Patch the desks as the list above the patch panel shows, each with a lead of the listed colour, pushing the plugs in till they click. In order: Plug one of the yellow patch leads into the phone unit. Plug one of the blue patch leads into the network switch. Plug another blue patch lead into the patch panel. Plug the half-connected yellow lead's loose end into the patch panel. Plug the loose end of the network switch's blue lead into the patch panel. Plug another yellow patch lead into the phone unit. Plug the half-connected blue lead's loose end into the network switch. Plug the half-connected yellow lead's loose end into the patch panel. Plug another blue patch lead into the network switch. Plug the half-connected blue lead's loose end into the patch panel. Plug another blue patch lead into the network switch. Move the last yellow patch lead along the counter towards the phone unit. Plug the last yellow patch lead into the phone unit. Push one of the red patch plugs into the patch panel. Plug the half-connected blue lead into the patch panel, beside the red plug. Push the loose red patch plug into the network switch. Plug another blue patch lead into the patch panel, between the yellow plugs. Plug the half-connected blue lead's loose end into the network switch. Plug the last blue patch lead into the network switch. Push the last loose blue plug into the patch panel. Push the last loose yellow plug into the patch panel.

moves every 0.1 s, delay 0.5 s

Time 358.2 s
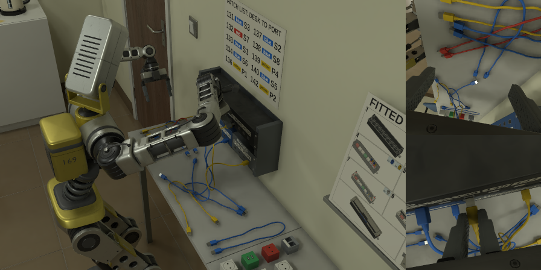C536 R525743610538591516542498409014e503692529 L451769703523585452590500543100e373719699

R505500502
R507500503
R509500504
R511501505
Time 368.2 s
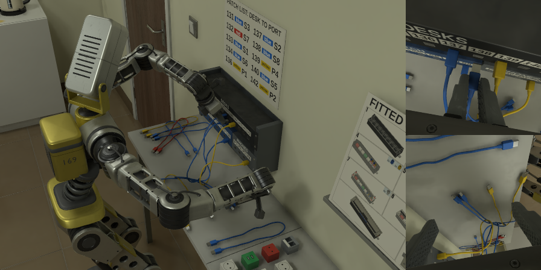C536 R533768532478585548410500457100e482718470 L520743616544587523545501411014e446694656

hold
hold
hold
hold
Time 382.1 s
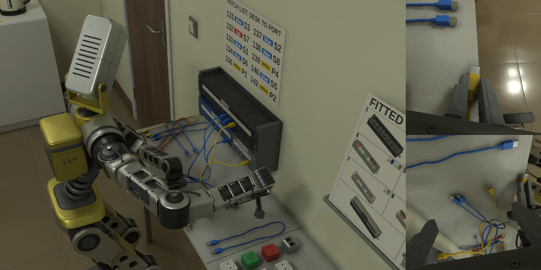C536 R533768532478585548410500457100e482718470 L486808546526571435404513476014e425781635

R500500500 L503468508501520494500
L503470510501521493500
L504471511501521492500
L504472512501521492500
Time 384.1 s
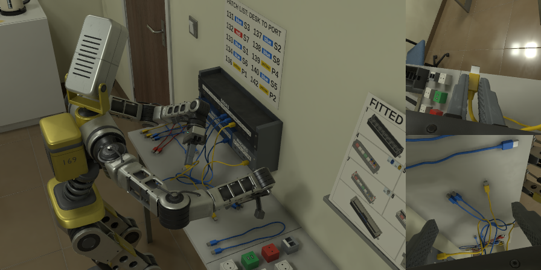C536 R533768532478585548410500457100e482718470 L487755566480560422471572563014e446755646

L492492507491515480500
L492494507492514480500
L492496506493514480500
L491498504493514479500
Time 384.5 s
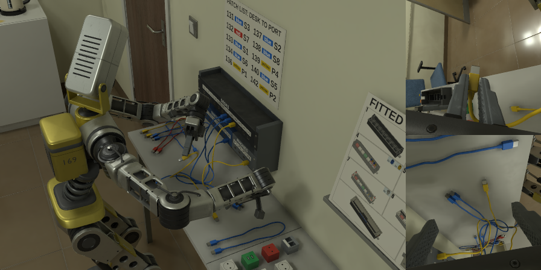C536 R533768532478585548410500457100e482718470 L485749570476555420507583555014e445755648

L491500503494513479500
L493501503496512480500
L496501502498508487500
hold
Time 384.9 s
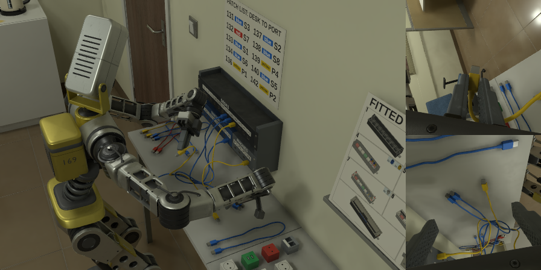C536 R533768532478585548410500457100e482718470 L481746574474552419542582540014e444757649

L500500500
hold
hold
hold
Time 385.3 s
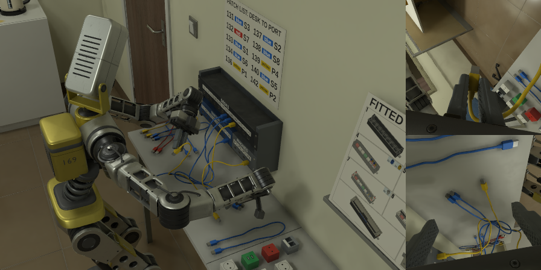C536 R533768532478585548410500457100e482718470 L478746575475554420570567523014e442759650

hold
hold
L497502499498505490500
L494504499497510480500
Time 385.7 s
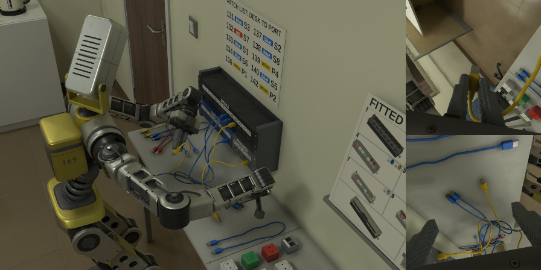C536 R533768532478585548410500457100e482718470 L477746575475554420571566522014e442759650

L494506499499512477500
L496508498500513477500
L498510497502513477500
L499511497503513477500
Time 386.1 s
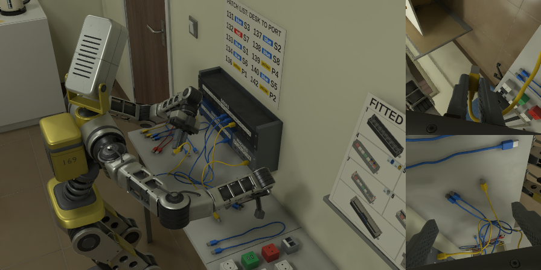C536 R533768532478585548410500457100e482718470 L477746575475554420573565522014e442759650

L501512496505513477500
L503513495506513477500
L506514495507513478500
L508515497509513478500
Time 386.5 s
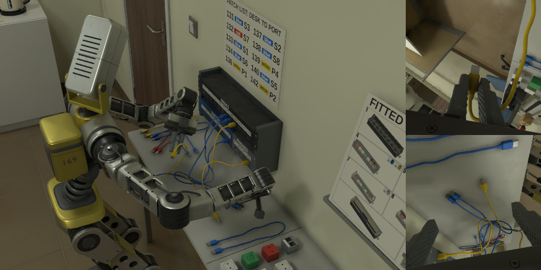C536 R533768532478585548410500457100e482718470 L475749574480561423593537505014e441760651

L511515498511512478500
L513515498512512479500
L516515500514512480500
L519515502515512480500
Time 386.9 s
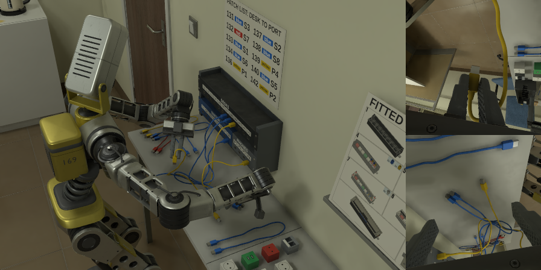C536 R533768532478585548410500457100e482718470 L476755572489572431599503487014e442759651

L521514505516511481500
L523513507517511482500
L525511509519511483500
L527509512520510483500
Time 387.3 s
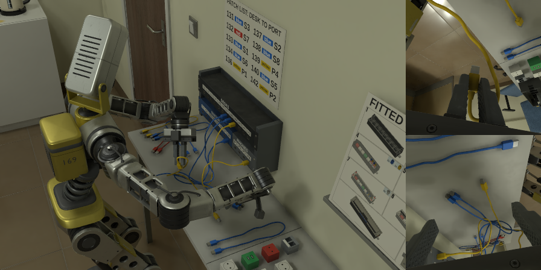C536 R533768532478585548410500457100e482718470 L481761571502584446591477467014e444755651

L529506514520509484500
L530503516520508484500
L531500519521508485500
L531497521522507486500
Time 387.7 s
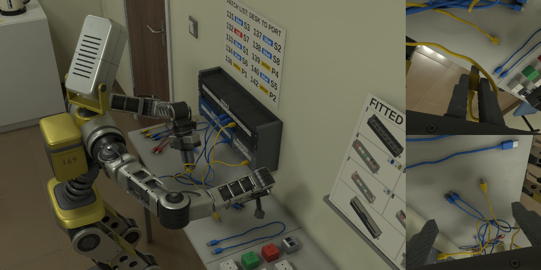C536 R533768532478585548410500457100e482718470 L491768574519592466575465444014e448748650

L531493522523506487500
L531490523523505487500
L530489523521505488500
L527491522519504489500
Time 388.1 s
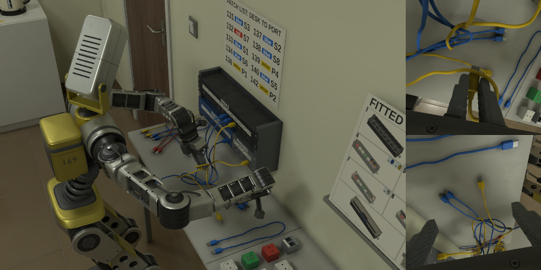C536 R533768532478585548410500457100e482718470 L503770580538592491558469425014e452740648

L523496518514502492500
L519501514510501495500
L515507509505501497500
L511511506502501498500
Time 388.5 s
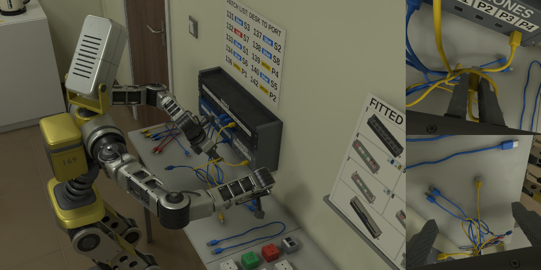C536 R533768532478585548410500457100e482718470 L517767590555582517546487412014e455730645

L507511504
L505509502
hold
hold
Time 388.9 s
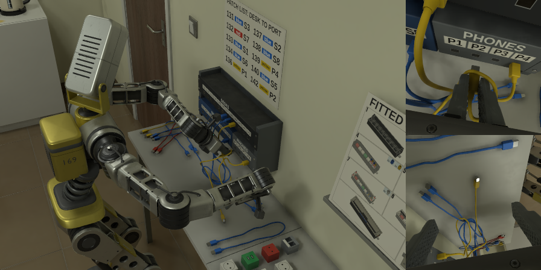C536 R533768532478585548410500457100e482718470 L526766597563571530543500410014e455726644

L500500501
hold
hold
L503500502
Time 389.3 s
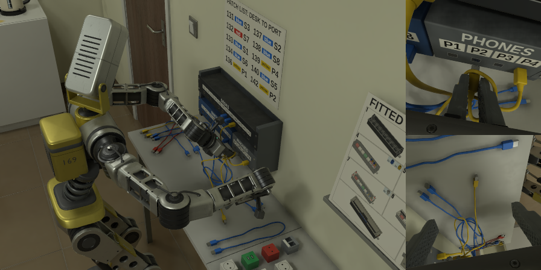C536 R533768532478585548410500457100e482718470 L529770599564570531542501409014e455728643

L506500504
L507500504
L507500503
L506500503500500500500
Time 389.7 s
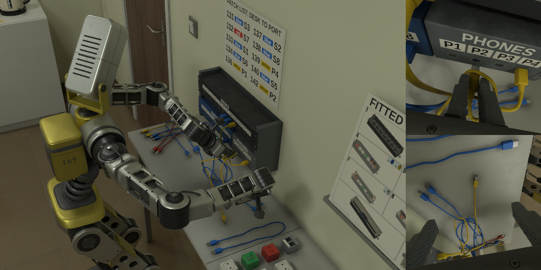C536 R533768532478585548410500457100e482718470 L529770599564570530542500409014e455728643

L507501504
hold
hold
hold
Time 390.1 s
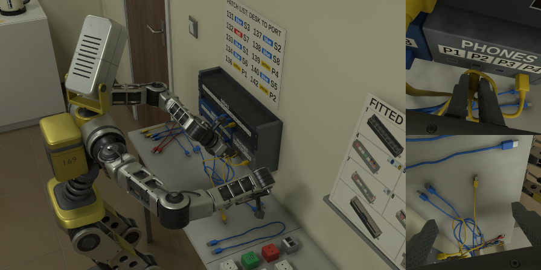C536 R533768532478585548410500457100e482718470 L531770600564570530542500409014e455728643

hold
hold
hold
hold
